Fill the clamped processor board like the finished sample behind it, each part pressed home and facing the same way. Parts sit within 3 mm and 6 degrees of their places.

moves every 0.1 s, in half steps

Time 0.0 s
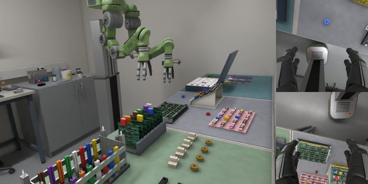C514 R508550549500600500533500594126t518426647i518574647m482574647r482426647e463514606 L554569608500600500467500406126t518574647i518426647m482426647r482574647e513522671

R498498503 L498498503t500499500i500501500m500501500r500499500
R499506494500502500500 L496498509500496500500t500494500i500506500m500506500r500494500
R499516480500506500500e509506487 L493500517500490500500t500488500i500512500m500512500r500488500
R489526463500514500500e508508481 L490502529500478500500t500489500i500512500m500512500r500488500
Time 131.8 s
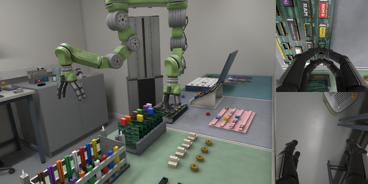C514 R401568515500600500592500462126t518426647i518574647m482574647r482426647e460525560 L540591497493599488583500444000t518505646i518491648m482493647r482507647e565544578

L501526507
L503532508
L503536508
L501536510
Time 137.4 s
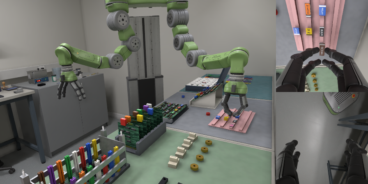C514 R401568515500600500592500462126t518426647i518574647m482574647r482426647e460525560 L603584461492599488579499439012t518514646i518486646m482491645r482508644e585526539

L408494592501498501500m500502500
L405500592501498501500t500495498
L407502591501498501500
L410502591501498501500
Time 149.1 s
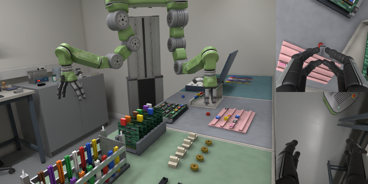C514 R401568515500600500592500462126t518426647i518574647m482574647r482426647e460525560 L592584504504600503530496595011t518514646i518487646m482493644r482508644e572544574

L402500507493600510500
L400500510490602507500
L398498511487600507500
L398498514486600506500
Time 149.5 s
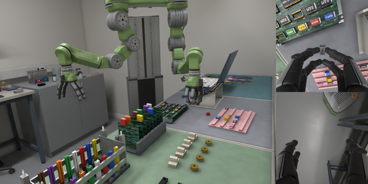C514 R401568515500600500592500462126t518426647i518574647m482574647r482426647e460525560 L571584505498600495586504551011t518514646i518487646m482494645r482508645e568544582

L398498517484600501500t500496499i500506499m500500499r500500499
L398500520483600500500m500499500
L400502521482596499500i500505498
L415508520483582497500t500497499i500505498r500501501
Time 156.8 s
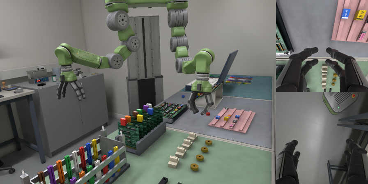C514 R401568515500600500592500462126t518426647i518574647m482574647r482426647e460525560 L573583469489598486582500442020t518518646i518482647m482482647r482518647e571538555

L612498481500502497500
L615500524500502497500
L605500565501502499500
L592498589501502499500
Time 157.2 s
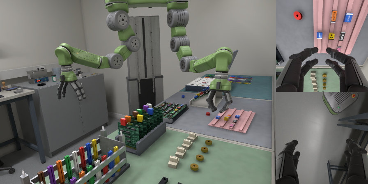C514 R401568515500600500592500462126t518426647i518574647m482574647r482426647e460525560 L596583475490599487581501441020t518518646i518482647m482482647r482518647e578536554

L579500602501502499500
L574502607503502497500
L569502609503502497500
L568504607503502497500
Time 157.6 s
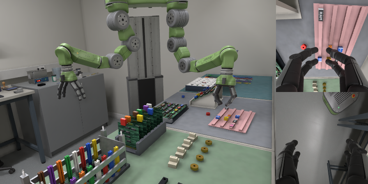C514 R401568515500600500592500462126t518426647i518574647m482574647r482426647e460525560 L609583494490599487580500440020t518518646i518482647m482482647r482518647e580540568

L565516599503502497500
L554528585
L534538557
L516538527503502500500
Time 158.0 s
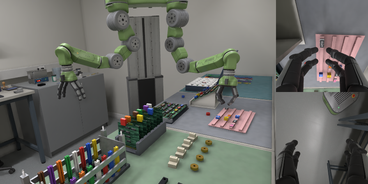C514 R401568515500600500592500462126t518426647i518574647m482574647r482426647e460525560 L621589512491599488579500439020t518518646i518482647m482482647r482518647e578542577

L506526508
hold
hold
L499498501
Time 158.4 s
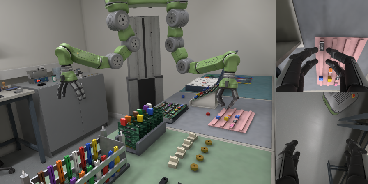C514 R401568515500600500592500462126t518426647i518574647m482574647r482426647e460525560 L621592512491599489579501438020t518518646i518482647m482482647r482518647e578542577

hold
hold
hold
hold
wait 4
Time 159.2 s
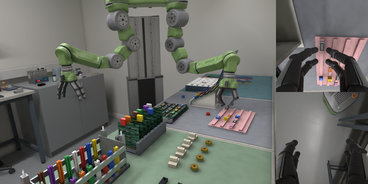C514 R401568515500600500592500462126t518426647i518574647m482574647r482426647e460525560 L621592512491599489579500438020t518518646i518482647m482482647r482518647e578542577

L500512503499500499500
L500526503
L499528501
L499522501
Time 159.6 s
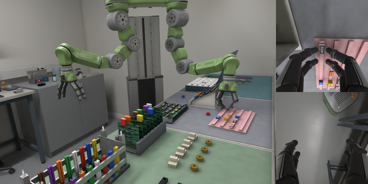C514 R401568515500600500592500462126t518426647i518574647m482574647r482426647e460525560 L621596512492599489579500438020t518518646i518482647m482482647r482518647e578543578

L500514503
L500508503t500498500i500503500m500503500r500497500
Lt500495500i500505500m500505500r500495500
L500504503
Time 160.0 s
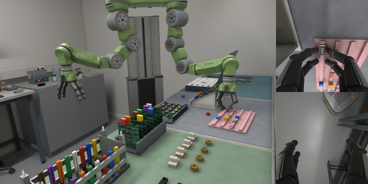C514 R401568515500600500592500462126t518426647i518574647m482574647r482426647e460525560 L621597512492599489579500438015t518515646i518484646m482485647r482515647e578543578

Lt500498499i500504499m500504499r500496499
L501500501t500496499i500507498m500507498r500493498
L501484501
L500460500
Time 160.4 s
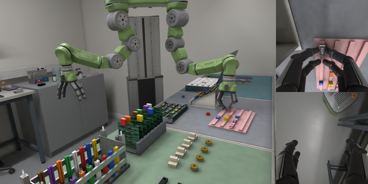C514 R401568515500600500592500462126t518426647i518574647m482574647r482426647e460525560 L621595512492599489579500438012t518514647i518486646m482491645r482509645e577543578

L491430486m500501499r500499499
L479412465i500504499
L463416435i500505499
L449434412500498500500t500495498i500507498m500501500r500499500
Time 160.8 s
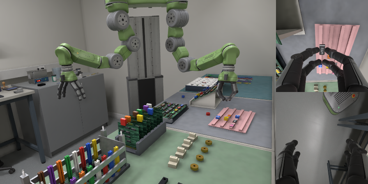C514 R401568515500600500592500462126t518426647i518574647m482574647r482426647e460525560 L617581505492599489579499438012t518514647i518486646m482492644r482508644e580540573

L432448410i500506498
L416452417501498501500t500496499m500500501r500500501
L401456432
L391460451499498501500t500495499i500507498m500501500r500499500
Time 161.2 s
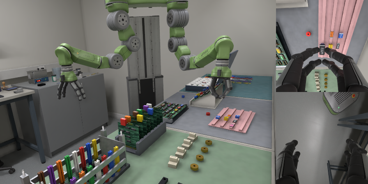C514 R401568515500600501592500462126t518426647i518574647m482574647r482426647e460525560 L597570485492599490580500440012t518514647i518486647m482492645r482508645e579535561

L381464466t500496498i500506498
L377468479499498501500i500505499m500499500r500501500
L376472486499498501500t500497499i500504499
L374474490499498501500t500498499i500503499m500498501r500502501
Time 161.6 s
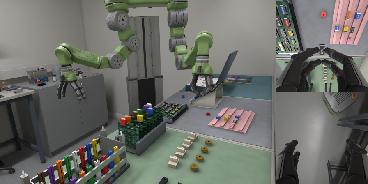C514 R401568515500600500592500462126t518426647i518574647m482574647r482426647e460525560 L571563480493599489581499441012t518514647i518486647m482491645r482509645e571534558

L376484503m500498501
L378496523500498503500r500502500
L388514547500498503500
L401528568t500497499i500505498m500500499r500500499
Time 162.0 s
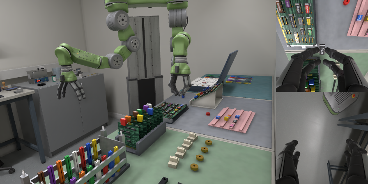C514 R401568515500600500592500462126t518426647i518574647m482574647r482426647e460525560 L546564486493599488582499442012t518514646i518486647m482490646r482510645e563535560

L418542588501498501500t500495498i500507497m500503498r500497499
L435550599501496501500r500496499
L444556602
L448558600
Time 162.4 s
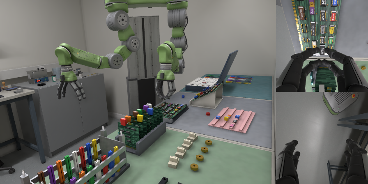C514 R401568515500600500592500462126t518426647i518574647m482574647r482426647e460525560 L531575506493599488583499444011t518514646i518486646m482492644r482507644e563543576

L452560596t500496499i500505499m500499501r500501501
L459560583500498503500m500500501
L473554555i500506498m500501500r500499500
L486544528i500507497
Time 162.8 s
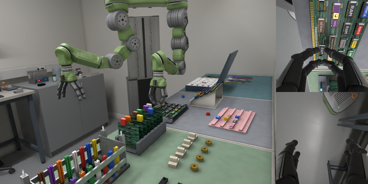C514 R401568515500600500592500462126t518426647i518574647m482574647r482426647e460525560 L524586520493599488583499445012t518514647i518486647m482492645r482508645e568547590

L496524510i500506498m500500499r500500499
Lt500497499i500504498m500499500r500502500
L503500500500500500500t500498499i500503499m500498501
Li500504499r500502501
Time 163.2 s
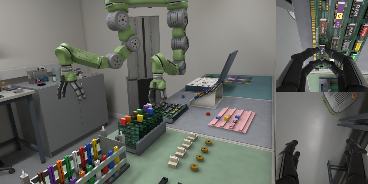C514 R401568515500600500592500462126t518426647i518574647m482574647r482426647e460525560 L523589521493599488583500445012t518514647i518486647m482491645r482509645e568547591

Lt500496498i500506498m500500501r500499500
Lm500501500r500499500
Lt500496499
hold
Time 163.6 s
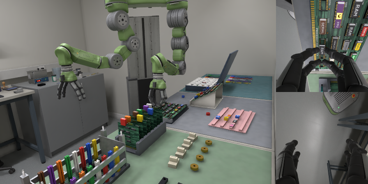C514 R401568515500600500592500462126t518426647i518574647m482574647r482426647e460525560 L523589521493599488583500445012t518514646i518486647m482492645r482508645e568547591

hold
hold
hold
Lt500497499i500505499m500499500r500501501
Li500504499r500502501
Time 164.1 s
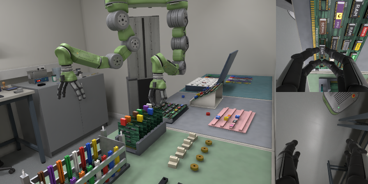C514 R401568515500600500592500462126t518426647i518574647m482574647r482426647e460525560 L523589521493599488583500445012t518514647i518486647m482491645r482509645e568547591

Lt500498499m500498500
hold
Li500503499m500498501r500501500
L504502507r500501500
L507506510t500496499i500505498m500502500r500499499
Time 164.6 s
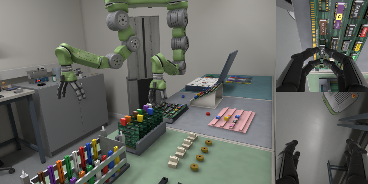C514 R401568515500600500592500462126t518426647i518574647m482574647r482426647e460525560 L524589521493599488583500445012t518514647i518486647m482489646r482510646e569547591

L507510510i500506498m500503499r500498499
L507512507
L504510504
L503510503t500497499i500505498m500499500r500500501
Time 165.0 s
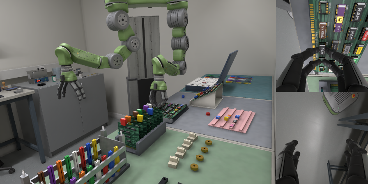C514 R401568515500600500592500462126t518426647i518574647m482574647r482426647e460525560 L525591523493599488583500445012t518514647i518486647m482492645r482509645e570547593

L501508501i500504499r500501501
L501506501t500498499i500503499
Lt500499500i500501500m500501500r500500499
L501502501t500501500i500499500m500501500
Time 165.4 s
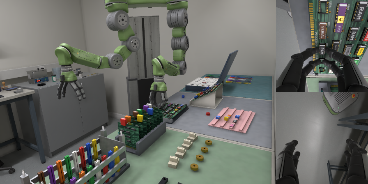C514 R401568515500600500592500462126t518426647i518574647m482574647r482426647e460525560 L525593523493599488583500445013t518514647i518485647m482491645r482509645e570547593

Lt500501500m500499500r500501499
Lt500502500i500498500m500498500r500502500
Lt500503500i500497500m500496500r500503500
Lt500504500i500496500m500496500r500504500
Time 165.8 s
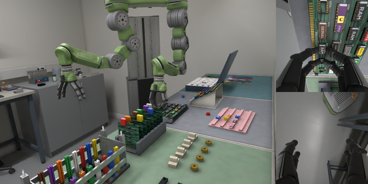C514 R401568515500600500592500462126t518426647i518574647m482574647r482426647e460525560 L525593523493599488583500445016t518516647i518484647m482489645r482511645e570547593

Lt500504500i500495500
Lt500504500
L500492503i500496500
L500486503t500498500i500501500m500500501r500501502
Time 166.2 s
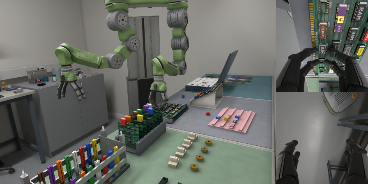C514 R401568515500600500592500462126t518426647i518574647m482574647r482426647e460525560 L525592523493599488583500445024t518520647i518480646m482487645r482514645e570547593

L501482501t500495500i500504500m500502501r500499502
L503484500t500495500
L500488500t500495500i500505500m500504500r500496500
L499494499t500495500i500505500m500504500r500495500
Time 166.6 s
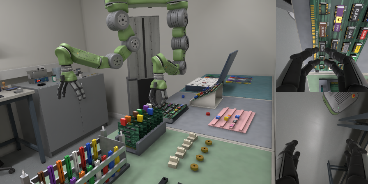C514 R401568515500600500592500462126t518426647i518574647m482574647r482426647e460525560 L524589522492599488583500445013t518514647i518485646m482489646r482512647e569547592

Lt500495500i500505500m500504500r500495500
L500502500t500495500i500505500m500504500r500495500
L501506501t500495500i500505500m500504500r500495500
L501510501t500495500i500505500m500504500r500496500
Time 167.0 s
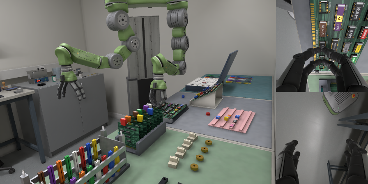C514 R401568515500600500592500462126t518426647i518574647m482574647r482426647e460525560 L524590522493599488583500445001t518508647i518490647m482493647r482507647e569547592

L503512503t500495500i500505500
L503512503t500497500i500505500
L503516506t500496498i500505497m500506497r500493497
L503522506t500495497i500507496m500507496r500491496
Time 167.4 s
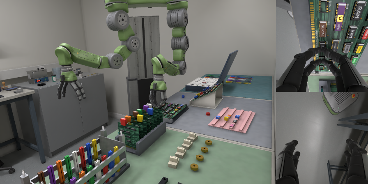C514 R401568516500600500592500462126t518426647i518574647m482574647r482426647e460525560 L524591522492599488583499445000t518507647i518491647m482494647r482506647e569547592

L504528504
L504530504
L504530507
hold
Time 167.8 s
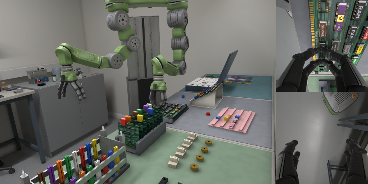C514 R401568516500600500592500462126t518426647i518574647m482574647r482426647e460525560 L524591522493599487583499445000t518507646i518490645m482494646r482506647e569547592

hold
L506508506i500509498m500508497r500491496
L510486501501498501500
L535462484501494501500t501499499i500504498m500503498r500497497
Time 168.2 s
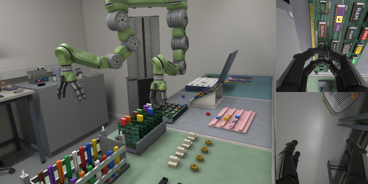C514 R401568515500600500592500462126t518426647i518574647m482574647r482426647e460526560 L525590522493599489584500445000t518504646i518491646m482494646r482505647e569547592

L565444463500488500500t500510500i500495499m500492500r500508499
L595462445500472500500t500517501i500487500m500485500r500516500
L612484433501456499500i500486501m500485501r500515501
L620498428501442496500r500511501
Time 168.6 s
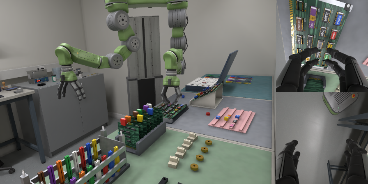C514 R401568515500600500592500462126t518426647i518574647m482574647r482426647e460525560 L545583510495599489594501466024t518521647i518481646m482481647r482519647e567546588

L622500426500436494500
L622500426499432496500
L622498429499430496500
L624498432496430496500
